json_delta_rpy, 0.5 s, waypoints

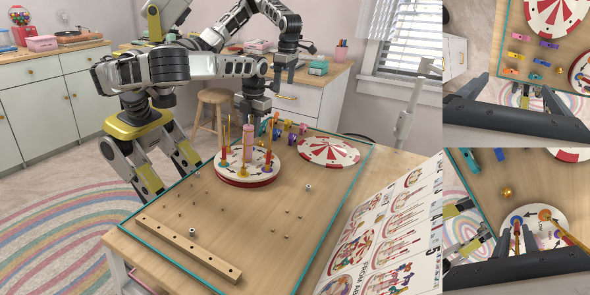R 394 16 100, 0 0 -100, 99 -14 0, 26. L 384 270 185, 0 0 -100, 0 -100 0, 110. Base. Camera 793 -739 527, -49 72 -50, 83 56 0

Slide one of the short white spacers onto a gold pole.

{"right": {"position": {"x": 8.8, "y": -2.9, "z": 85.7}, "rotation": {"roll": 1.1, "pitch": -0.4, "yaw": -0.1}, "grip": 0.27}, "left": {"position": {"x": 0.2, "y": -0.3, "z": 0.2}}}
